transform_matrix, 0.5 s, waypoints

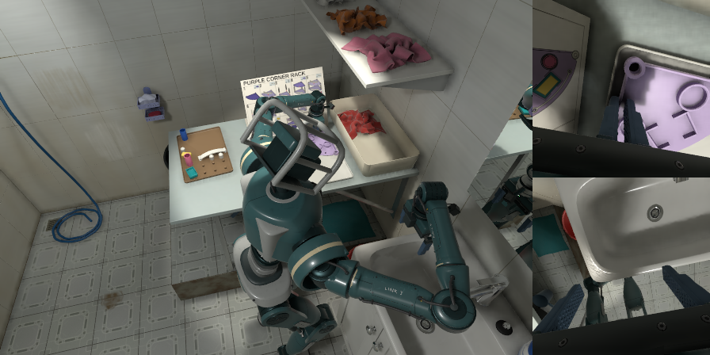R 381 -202 227, 0 0 -100, -18 -98 0, 110. L 452 580 23, 1 0 -100, -15 -99 0, 9. Base. Camera -211 -596 1165, 21 64 -74, 93 -37 -6
right matrix: 0.985 -0.175 -0.001 0.381 -0.175 -0.985 -0.001 -0.202 -0.001 0.002 -1.000 0.227; gripper: 0.110
left matrix: 0.989 -0.149 0.005 0.452 -0.149 -0.989 0.001 0.580 0.005 -0.002 -1.000 0.023; gripper: 0.009
base: 0.000 0.000 0.000

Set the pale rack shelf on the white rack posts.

left matrix: 0.989 -0.149 0.006 0.452 -0.149 -0.989 0.001 0.580 0.006 -0.002 -1.000 0.023; gripper: 0.000
